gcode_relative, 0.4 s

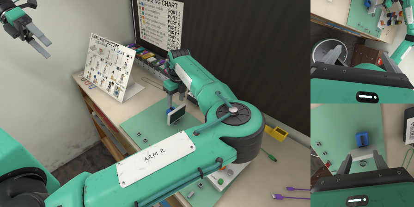R 656 -244 137, -2 -1 -100, 91 -41 -1, 58. L 405 146 406, 13 -64 -76, -17 -77 62, 110. Camera 132 -470 651, 62 40 -68, 52 -85 -3

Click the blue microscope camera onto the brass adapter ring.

T1 G91 G1 X10.1 Y17.0 Z-41.6
T2 G91 G1 X0.0 Y0.4 Z0.0
